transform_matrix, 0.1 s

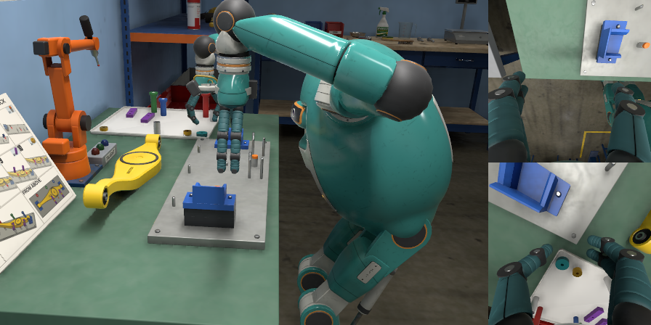R 467 -261 897, -1 1 -100, 85 53 -1, 52, tips 0 -35 145, 12 35 146, -12 34 146. L 300 466 1035, -1 -1 -100, 0 -100 1, 126, tips 0 75 145, 12 -74 147, -12 -74 147. Base. Camera 214 1334 1330, 7 -94 -34, -100 -8 3
right matrix: -0.530 0.848 -0.011 0.467 0.848 0.530 0.006 -0.261 0.011 -0.007 -1.000 0.897; gripper: 0.052; thumb: 0.000 -0.035 0.145; index: 0.012 0.035 0.146; middle: -0.012 0.034 0.146
left matrix: 1.000 0.000 -0.005 0.300 -0.001 -1.000 -0.007 0.466 -0.005 0.007 -1.000 1.035; gripper: 0.126; thumb: 0.000 0.075 0.145; index: 0.012 -0.074 0.147; middle: -0.012 -0.074 0.147
base: 0.000 0.000 0.000

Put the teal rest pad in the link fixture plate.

right matrix: -0.500 0.866 -0.009 0.480 0.866 0.500 -0.006 -0.321 0.000 -0.011 -1.000 0.891; thumb: 0.000 -0.035 0.146
left matrix: 1.000 -0.001 -0.007 0.300 -0.001 -1.000 -0.006 0.466 -0.007 0.006 -1.000 1.035
